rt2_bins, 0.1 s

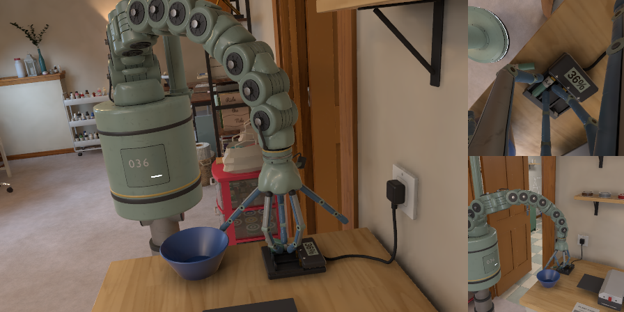R 469 331 30, 0 0 -100, 99 -15 0, 23, tips 0 -18 191, 138 -45 165, 10 14 191, -11 15 191, -138 -45 165. Camera 1218 210 488, -95 4 -31, 8 99 -11

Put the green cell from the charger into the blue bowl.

0 128 128 128 128 128 128 233 128 128 128 128 128 128 128 128 128 128 128 128 128 128 128
